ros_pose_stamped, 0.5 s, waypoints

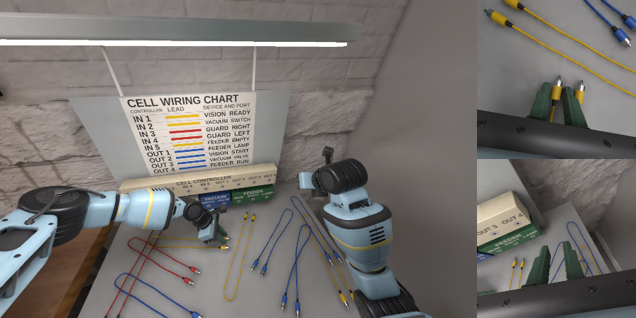R 513 -238 248, 66 -1 -75, -1 -100 0, 21. L 449 60 16, -1 -50 -87, -100 1 1, 21. Base. Head 0 34. Camera 97 0 641, 83 0 -56, 0 -100 0
right_pose: {position: {x: 0.5130, y: -0.2379, z: 0.2483}, orientation: {x: 0.935, y: -0.007, z: 0.355, w: 0.003}}
right_gripper: {position: 0.0212}
left_pose: {position: {x: 0.4489, y: 0.0602, z: 0.0162}, orientation: {x: 0.681, y: -0.685, z: 0.181, w: 0.186}}
left_gripper: {position: 0.0210}
base: {forward: 0.0000, left: 0.0000, turn_left: 0.000}
head: {pan: 0.000, tilt: 0.600}

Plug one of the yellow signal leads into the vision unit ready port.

right_pose: {position: {x: 0.5130, y: -0.2379, z: 0.2492}, orientation: {x: 0.935, y: -0.007, z: 0.356, w: 0.002}}
left_pose: {position: {x: 0.4494, y: 0.0604, z: 0.0171}, orientation: {x: 0.681, y: -0.683, z: 0.182, w: 0.190}}
left_gripper: {position: 0.0000}
base: {forward: -0.0007, left: 0.0002, turn_left: -0.001}
